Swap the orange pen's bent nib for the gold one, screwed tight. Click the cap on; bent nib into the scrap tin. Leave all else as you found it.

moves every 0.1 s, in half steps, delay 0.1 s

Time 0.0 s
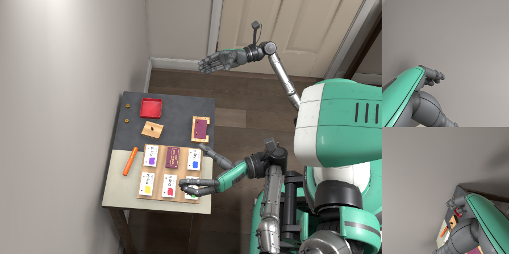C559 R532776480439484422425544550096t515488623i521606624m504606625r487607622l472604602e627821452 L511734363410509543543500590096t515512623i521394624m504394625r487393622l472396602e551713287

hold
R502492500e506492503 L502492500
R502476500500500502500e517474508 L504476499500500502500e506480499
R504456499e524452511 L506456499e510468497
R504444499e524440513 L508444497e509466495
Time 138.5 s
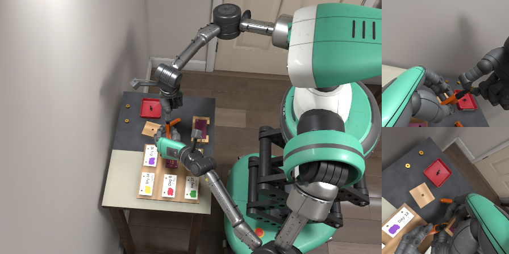C559 R492784430509587451495549587012t518528607i519566608m506544569r490541561l478540555e540739498 L491793422494547588600500507010t515469626i524443626m505444626r490457557l479461554e566776311

R500500500499484508500m500499505r500500504
R500500500497464521500i499500500l501500504
R498500502494440533500m500500502r500500502l500500502e525492547
R499500504492420545500r500500502
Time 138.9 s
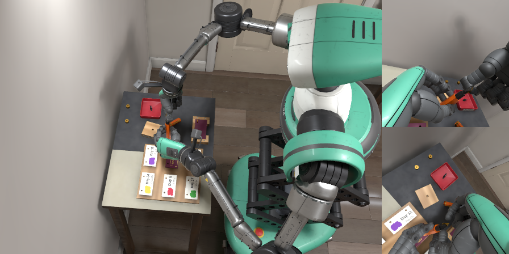C559 R492784430509587452460548578011t518528606i518566608m506543574r490541565l479539559e543738503 L491793422494547588600500507010t515469626i524443626m505444626r490457557l479461554e566776311

R499500504491410552500r500499501l500500501
R498500502489406552500r500499501
R498500500489406554500e566504568
R498500498489406554500
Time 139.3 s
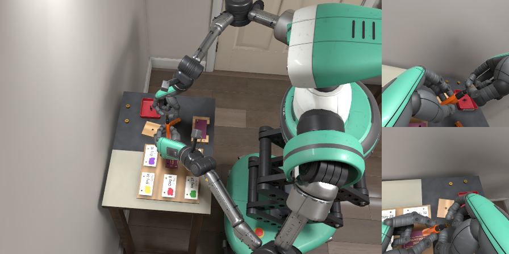C559 R491784430509587452412529536011t518528606i518566608m506544574r490540566l479539560e554739517 L491792422494547588600500507010t515469626i524443626m505444626r490457557l479461554e566776311

R498500498489406554500
R498498500489406552500e552496539
R496498503488418548500
R494496503489434540500
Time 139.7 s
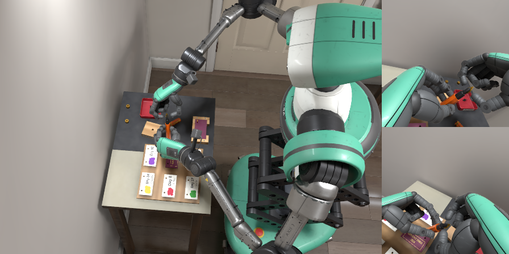C559 R491784430509588453404495471011t518528606i518566608m506544574r490540566l479539560e564739525 L491792422494547588600500507010t515469626i524443626m505444626r490457557l479461554e566776311

R496500501492444533500
R496498501494444533500
R496500499495442535500e502552486
R497498496493440535500e500576472
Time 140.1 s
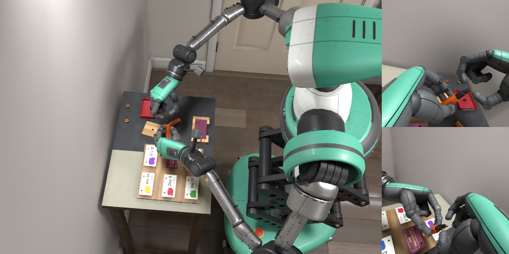C559 R490784430509588452428472436011t518528606i518566608m506544574r490540566l479539560e565744524 L491793422494547588600500507010t515469626i524443626m505444626r490457557l479461554e566776311

R501500496493432537500e490584455
R500498498492420545500
R502500498492418547500
R499498496493432539500
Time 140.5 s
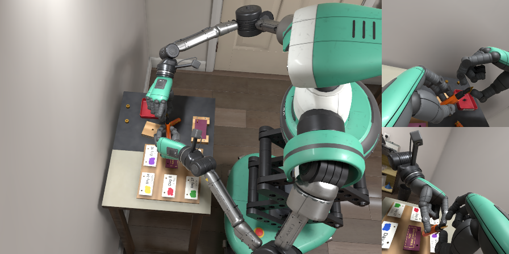C559 R490784429508587452481454413011t518528606i518566608m506544574r490540566l479539560e560757514 L491792422494547588600500507010t515469626i524443626m505444626r490457557l479461554e566776311

R501498496495454525500
R502500498498478512500
hold
hold
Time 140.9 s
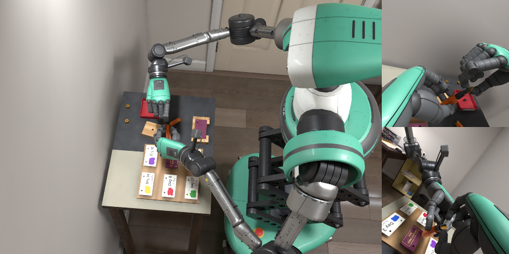C559 R490784429508587451505450413011t518528606i518566608m506544574r490540566l479539560e556759509 L491792422494547588600500507010t515469626i524443626m505444626r490457557l479461554e566776311

R500500502501498504500t500502500i500498500
R500500502501496508500t500505500i500495500
R502500502501496506500
R502498500i501495500
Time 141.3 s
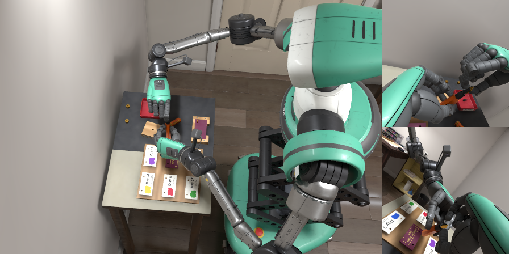C559 R490784429506587451509451413005t518532607i518562608m506544574r490540566l479539560e556758509 L491793422494547588600500507010t515469626i524443626m505444626r490457557l479461554e566776311

Ri501495500
R500498500500504498500t500501500i501495500
R500500500501520490500t500502500i500495500
R500500502503540477500t500503500i500495500
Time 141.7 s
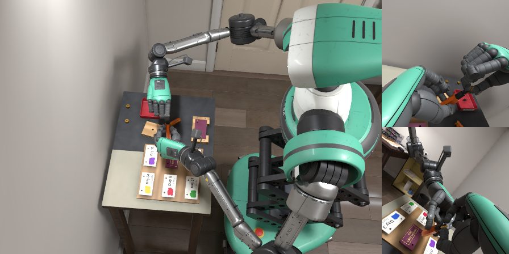C559 R490784429506587451503451413001t518534607i519556608m506544574r490540566l479539560e558759510 L491793422494547588600500507010t515469626i524443626m505444626r490457557l479461554e566776311

R501502504505564463500t500503500i500495500
R501502504506582455500t500499499i500499499e549470560
R503500504504582457500t501501498i501497498m500500499r500500499l500500499
R502498502505572461500t501505497i501495496m500500497r500500497l500500497e524446545
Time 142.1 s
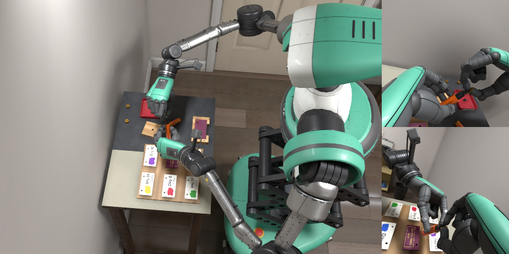C559 R490784430506587452440465428000t517535606i519554608m506544574r490540565l478539559e566754521 L491792422494547588600500506010t515469626i524443626m505444626r490457557l479461554e566776311

R502500502503564463500t501507496i501494496l501500497
R502500502503562465500t501506497m500500497r500500497
R504500501503562465500t501507497i502493497m500500497r500500497l501501498e497468510
R504498499503562463500m500500497l501500498
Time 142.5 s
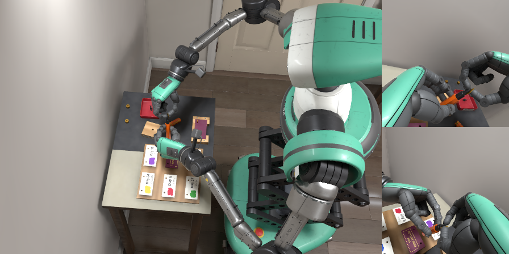C559 R491784430506587452411483457000t518536606i519554608m507544570r490540562l479540556e567745525 L491793422494547588600500506010t515469626i524443626m505444626r490457557l479461554e566776311

R504500499505570459500i501493497m500500497r500500497l500500498
R504500499506582455500m500500497r500500497l500500498
R502500500507590451500e451504464
R502500500509594446500i501493496m500500497r500501497l500501498
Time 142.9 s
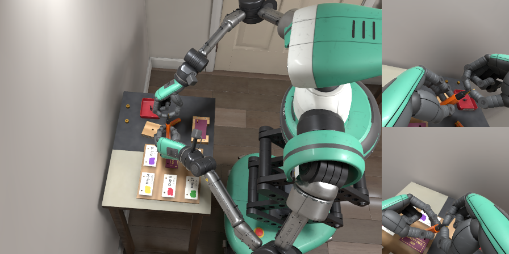C559 R491784430506587451402513512000t518536606i519553608m507544567r490540559l479540554e562745522 L491793422494547588600500507010t515469626i524443626m505444626r490457557l479461554e566776311

R504498499509596444500
R504498497509596444500
R504498497509596444500m500501498r500501499l500501499e433496420
R504498497509596444500e439488422
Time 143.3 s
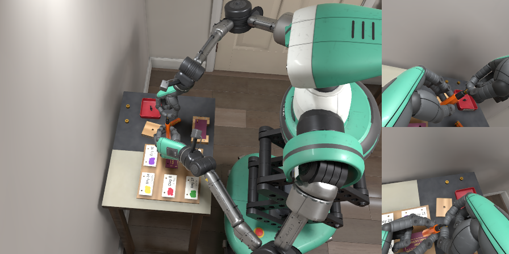C559 R492784430505587451451545575000t518536606i519553608m507544564r490541557l478541552e548746508 L491792422494547588600500507010t515469626i524443626m505444626r490457557l479461554e566776311

R506498497507582451500e451474438
R504500497505564461500r499501499e464466456
R502498498503538475500
hold
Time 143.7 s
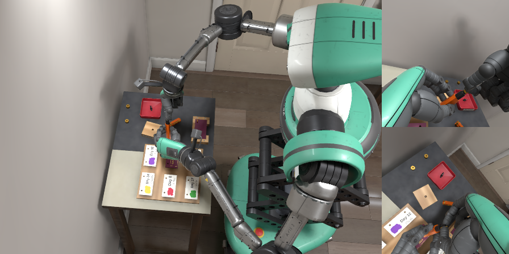C559 R492784430506587451494549587000t518536606i519553608m507545563r490542556l478542551e541740499 L491793422494547588600500507010t515469626i524443626m505444626r490457557l479461554e566776311

Re496494499
R502498500500500500500
hold
hold
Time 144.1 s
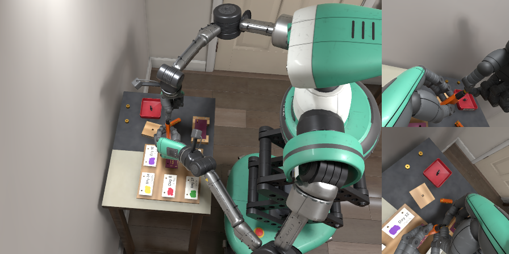C559 R492784430506587451495549587000t518536606i519553608m507545563r490542556l478542551e540740499 L491792422494547588600500507010t515469626i524443626m505444626r490457557l479461554e566777311

Rt501506497i501494496r500501500
R500500500t500503499i500497499
Rt500499500i500501500r500499500
Rr500499500
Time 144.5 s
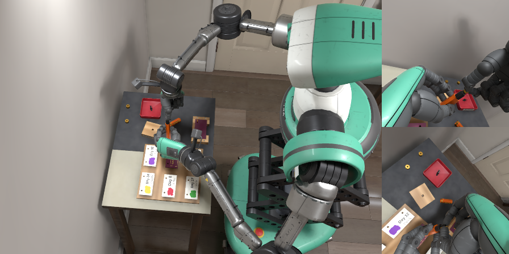C559 R492784430506587451495549587000t518535606i519554608m507545563r490543556l478542551e540740499 L491793422494547588600500507010t515469626i524443626m505444626r490457557l479461554e566777311

Rt500498500i500502500
Rt500497500i500502500
Rt500496501i499504500
Rt500493500i499510500m500499505r500500503l500499501
Rt500496500m500498507r500499504l501497503
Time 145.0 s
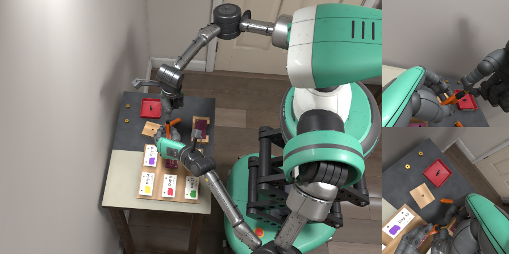C559 R492784430506587451495549587005t518531607i518558608m507545563r490542556l478542551e540740499 L491792422494547588600500507010t515469626i524443626m505444626r490457557l479461554e566777311

Ri499506499m500498508r500499507l501498505
Rt500501500m500500506l500499503
R500500500499486506500m500501504r500500504l500500502
R500500500498468518500l500500502
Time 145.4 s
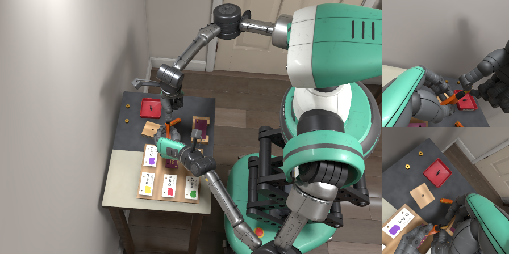C559 R492784430506587451494549587011t518528607i517565607m507543572r490541563l478539556e541740499 L491792422494547588600500507010t515469626i524443626m505444626r490457557l479461554e566777311

R500500502496444533500r500500502
R498500502494422543500
R498500502493408549500m500500501l501500502e552498572
R498500502491406554500r500500501
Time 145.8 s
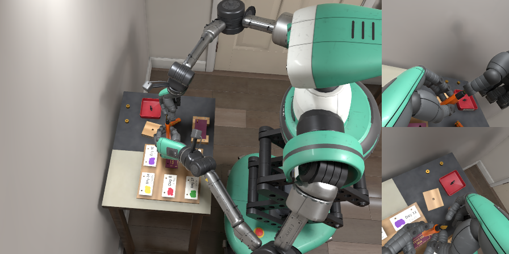C559 R492784430507587452445544571011t518529607i517565607m507544573r490541565l478539558e548740510 L491792422494547588600500507010t515469626i524443626m505444626r490457557l479461554e566776311

R498500500491406554500
R498500500491406554500e569502563
R498498500491406554500
R498498500491406554500e552490541
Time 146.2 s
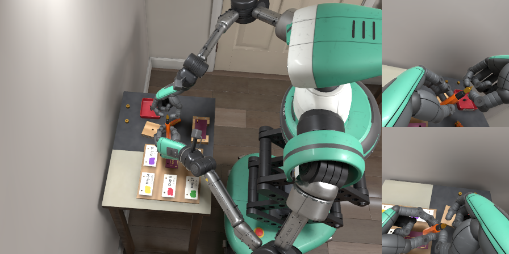C559 R491784430507587452401511506011t518529607i517565607m507544574r490541566l479539559e561740523 L491792422494547588600500507010t515469626i524443626m505444626r490457557l479461554e566776311

R498500500492418547500
R494498503493434539500
R494498501494444533500
R494498501494448531500
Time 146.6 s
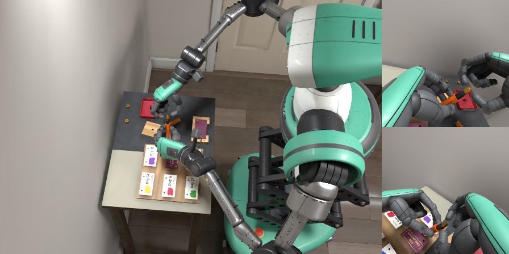C559 R491784430507588452412483455011t518529607i517565607m507544574r490541566l479539559e566739526 L491793422494547588600500507010t515469626i524443626m505444626r490457557l479461554e566776311

R496500501496448531500
R498498498496446533500e500556482
R499498496494442533500e498574472
R502500498495430539500
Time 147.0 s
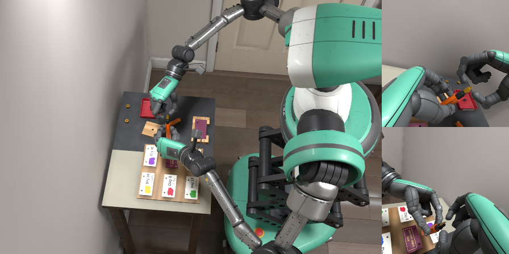C559 R490784429506587452442464427011t518529607i517565607m507544574r490541566l479539559e565749523 L491793422494547588600500507010t515469626i524443626m505444626r490457557l479461554e566776311

R500498498494418547500
R499498496494422543500
R501500496495440535500
R500498498499464520500
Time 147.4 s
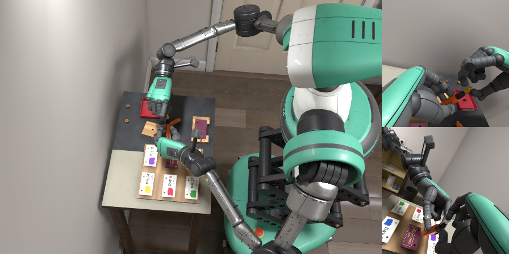C559 R490784429506587451498451413011t518529607i517565607m507544574r490541566l479539559e558756513 L491793422494547588600500507010t515469626i524443626m505444626r490457557l479461554e566776311

hold
hold
R502502500500500500500
R502500500
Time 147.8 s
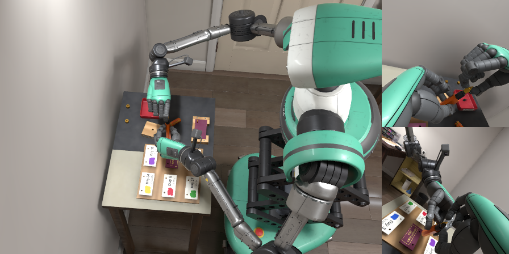C559 R490784429506587451505451413011t518529607i517565607m507544574r490541566l479539559e556756511 L491792422494547588600500507010t515469626i524443626m505444626r490457557l479461554e566776311

R502500500500498502500t500502500i500499500
R502498500499484510500t500505500i501495500
R502498498499464522500
R502498498499468520500i501495500
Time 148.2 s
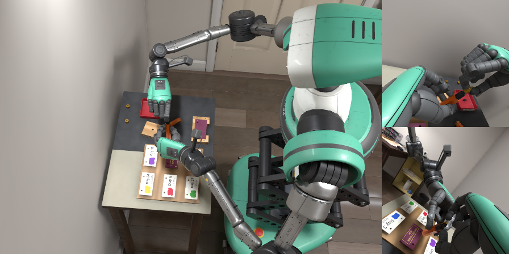C559 R491784429505587452519451415005t518532607i518562608m507544574r490541566l479539559e554756509 L491792422494547588600500507010t515469626i524443626m505444626r490457557l479461554e566776311

Ri500495500
Rt500501500
Rt500502500i500495500
R500500500501514492500t500503500i501495500
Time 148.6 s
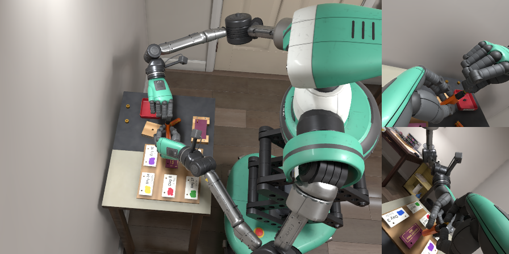C559 R491784429505587452526452416001t518534607i518557608m507544574r490541566l479539559e553756507 L491792422494547588600500507010t515469626i524443626m505444626r490457557l479461554e566776311

R500500500502532482500t500503500i501495500
R500500502504556467500t500501500i500501500e543496547
R501500504504578457500t500501498i500498498m500500499r500500499
R501500504504588453500t501504497i501495497m500500497r500500497l500500498
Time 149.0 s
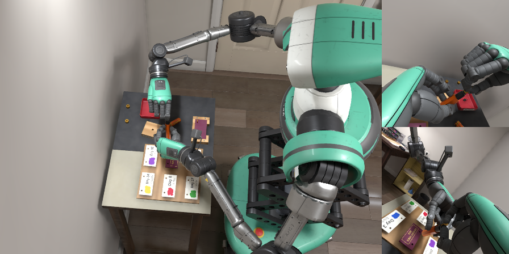C559 R491784429506588452484454413000t517536607i519556608m507544574r490541566l479539559e560755516 L491793422494547588600500507010t515469626i524443626m505444626r490457557l479461554e566776311

R501500504504588453500t501506496i501493496e544454557
R502500502502578457500t501505497m500500497r500500497l501500497
R502498502501568464500t500506497i501493496m500500497r500500497
R502500502501560466500m500500497l501501498
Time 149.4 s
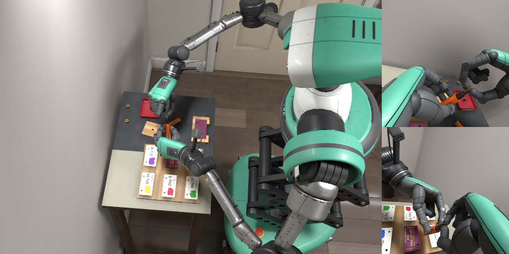C559 R491784429505587452432468434000t518537606i519554608m507544571r490541563l479539557e567746525 L491792422494547588600500506010t515469626i524443626m505444626r490457557l479461554e566776311

R502498502504558467500m500500497r500500497l500500498e496456513
R504500501504556467500m500500497l500500498
R504498499504558467500m500500497r500500497l500500498
R502500500505566463500
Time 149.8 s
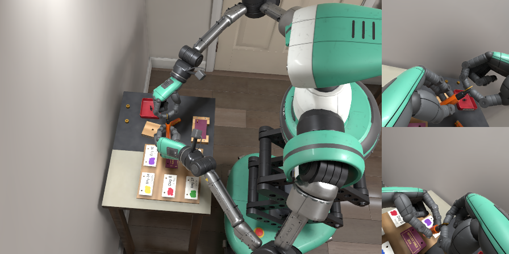C559 R491784430506587452406488467000t518537606i519554608m507544567r490540560l479539554e566741526 L491793422494547588600500506010t514469626i524444626m505444626r490457557l479461554e566776311

R502500500506578455500m500500497r500501497l500501498
R502500500505586451500e450500462
R502500500505590449500
R504498499507592449500m500501499r500501499l500501499
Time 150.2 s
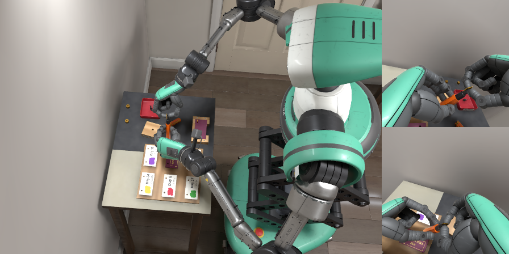C559 R491784430505587451405519523000t518537606i519554608m507544564r490541557l478540552e557741519 L491792422494547588600500507010t514469626i524444626m505444626r490457557l479461554e566776311

R504500499507592449500e432496433
R504498499507590449500
R504498499507590447500r499501499
R504496497505580451500
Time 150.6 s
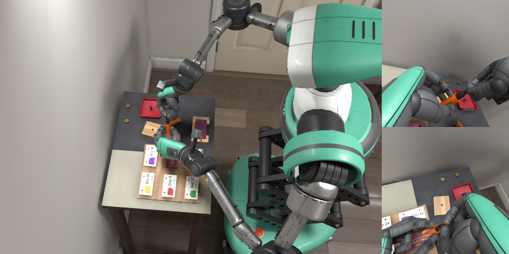C559 R492784430504587451450545574000t518537606i519554608m507545563r490542556l478541551e545741506 L491793422494547588600500507010t515469626i524443626m505444626r490457557l479461554e566776311

R504498497505564461500e467494448
R502498498505540475500
R502498500503518490500
hold
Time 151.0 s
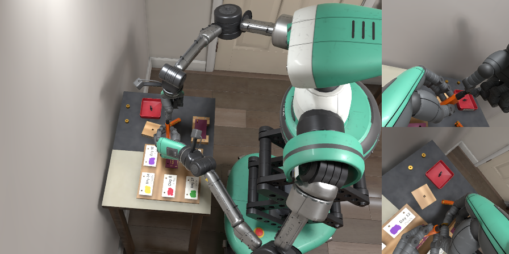C559 R492784430505587452494549587000t518537606i519554608m507545563r490543556l478541551e540741498 L491792422494547588600500507010t515469626i524443626m505444626r490457557l479461554e566776311

hold
hold
Rt500503499i501496498
Rt499500500i500499500
Rt500499500i500501500
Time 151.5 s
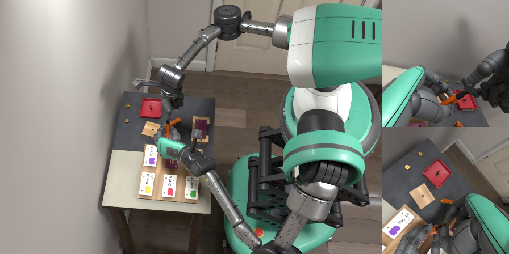C559 R492784430505587452495549587000t518536606i519554608m507545563r490543556l478541551e541741498 L491793422494547588600500507010t515469626i524443626m505444626r490457557l479461554e566776311

Rt500498500i500502500
Rt500497500i499503500
Rt500497500i499503500
Rt500492500i499509500m500499504r500500503l500500502
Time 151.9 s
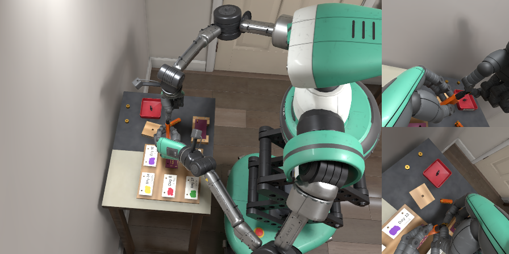C559 R492784430505587452495549587002t518533606i518557608m507545563r490543556l478541551e541741498 L491793422494547588600500507010t515469626i524443626m505444626r490457557l479461554e566776311

Rt500495500m500498507r500499504l500499503
Rm500498507r500498507l501498506
Rm499500506
R500500500499490504500m499501504r500500504l500500503
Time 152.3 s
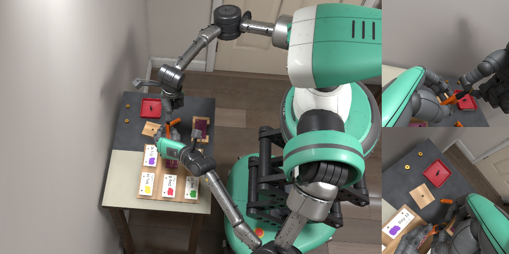C559 R492784430505587452495549587010t518528606i518565608m507543571r490541562l478539556e541741499 L491793422494547588600500507010t515469626i524443626m505444626r490457557l479461554e566776311

R498500500498472514500m500501503r500500502l500500502e509492521
R498500502496448529500t499500500r500500502
R500500502496424543500m500500501
R500500502495410551500r500500502l501500501
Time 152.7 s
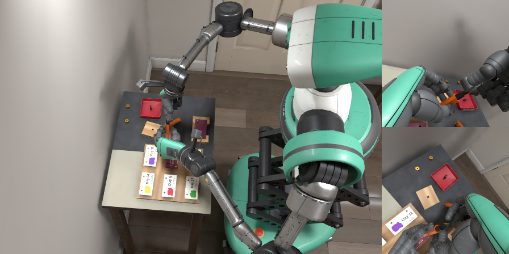C559 R492784430506587451457546578011t517529606i518565608m507544574r490541565l478539558e545740506 L491793422494547588600500507010t515469626i524443626m505444626r490457557l479461554e566777311

R500500500493406553500e558498573
R498500500493406553500
R498498500493406553500
R498498500493406553500
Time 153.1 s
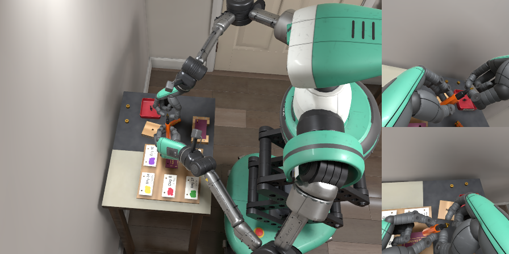C559 R491784430506588452406521527010t517529606i518565608m506543574r490541566l479539559e557740520 L491792422494547588600500507010t515469626i524443626m505444626r490457557l479461554e566777311

R498498500491406554500e556492543
R498498500492414547500
R496496501493430541500e521482517
R494498501494444533500
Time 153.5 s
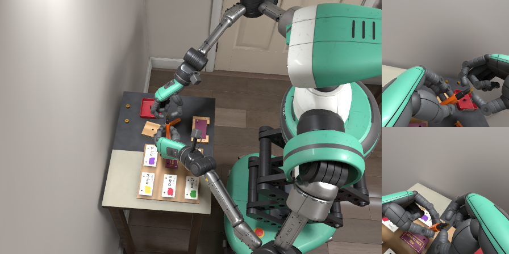C559 R491784429506588453407488466010t517529606i518565608m506543574r490541566l479539559e565738526 L491792422494547588600500507010t515469626i524443626m505444626r490457557l479461554e566776311

R494500503494448531500
R496500501496448531500
R498500498496448531500e502554486
R499498496496446531500e500574474
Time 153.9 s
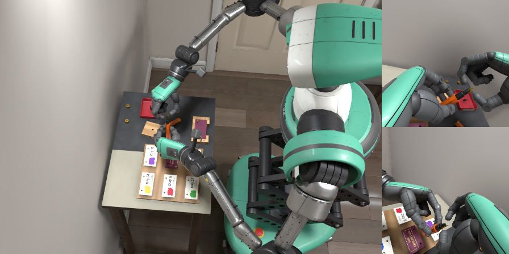C559 R491784429505588452431469435010t517529606i518565608m506543574r490541566l479539559e566743525 L491792422494547588600500507010t515469626i524443626m505444626r490457557l479461554e566776311

R500500498497436535500
R500498498496424543500
R499498496494422545500
R501500496495434537500
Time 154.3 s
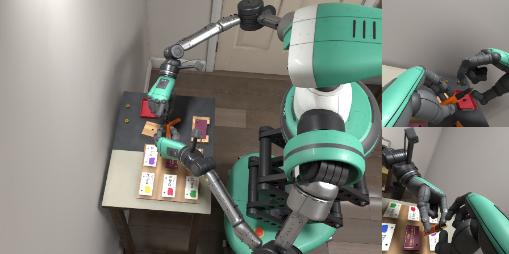C559 R491784429505587452474455415010t517529606i518565608m506543574r490541566l479539559e561754516 L491792422494547588600500507010t515469626i524443626m505444626r490457557l479461554e566776311

R502498498498454527500
R502498500500478512500
R500500500501494504500
hold
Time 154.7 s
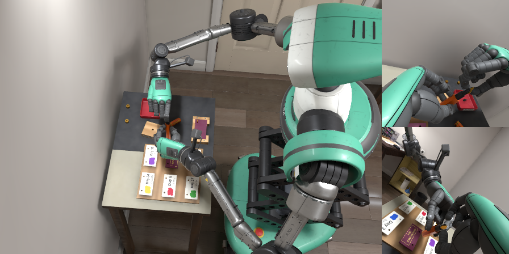C559 R491784429505587451505451413010t517529606i518565608m506543574r490541566l479539559e557756512 L491792422494547588600500507010t515469626i524443626m505444626r490457557l479461554e566776311

R500500500
R500500500500502500500t500505501i500495500
R502500500500506500500
R502500502500508500500t500504500i500494500
Rt500502500i501494500
